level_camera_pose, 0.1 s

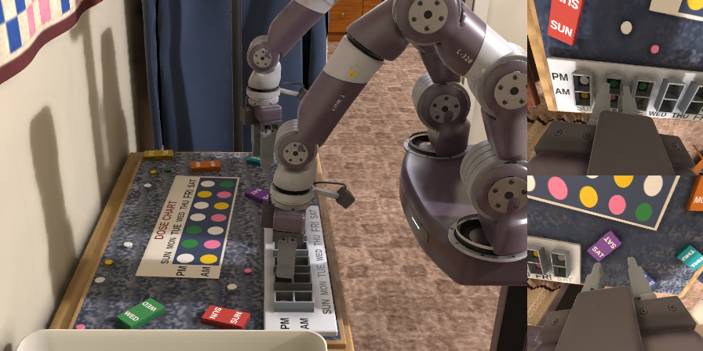R -1 578 1333, -1 100 0, -36 0 93, 41. L 39 619 955, -5 100 1, 9 0 100, 18. Base. Camera 1466, 0 43 90, 100 0 0
R500645583499600500464500593041 L510655489495600501509500600018 B500500500

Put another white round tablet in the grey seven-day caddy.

L500654490497600500510500599031
